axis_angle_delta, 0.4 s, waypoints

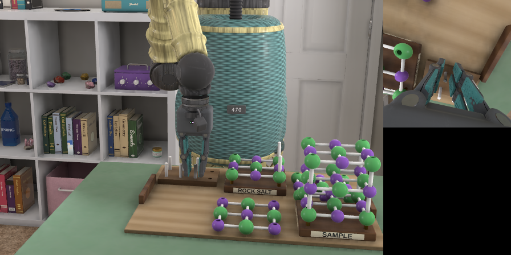R 665 -129 58, 0 0 -100, -12 -99 0, 22. Camera 1872 -120 490, -96 -1 -27, -2 100 1

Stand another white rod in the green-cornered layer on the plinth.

position: 0.0 -0.1 0.0; gripper: 0.0
